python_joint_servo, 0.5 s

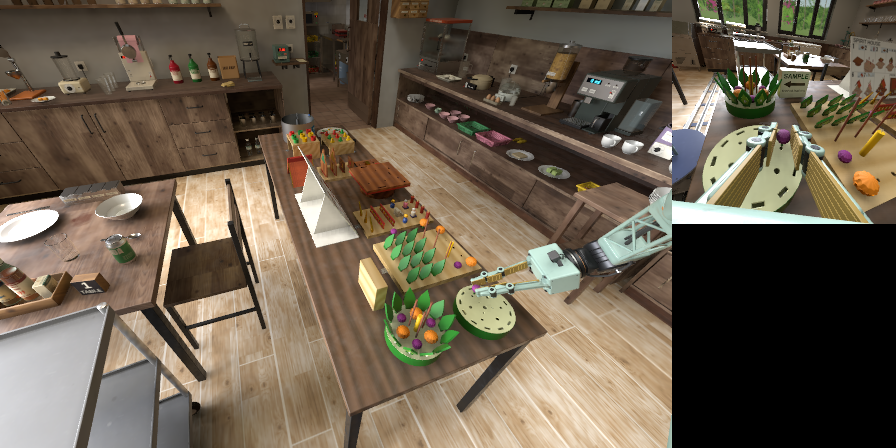R joints 2 67 80 45 85 -154, 766 208 68, -51 73 -46, 82 57 0, 26. Torso joints 153. Base. Camera 48 260 788, 62 45 -64, 59 -80 0
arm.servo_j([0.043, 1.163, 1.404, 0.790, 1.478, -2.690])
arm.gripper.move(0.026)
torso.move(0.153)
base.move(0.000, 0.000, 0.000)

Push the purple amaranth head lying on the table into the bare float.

arm.servo_j([0.042, 1.182, 1.397, 0.792, 1.468, -2.699])
arm.gripper.move(0.024)
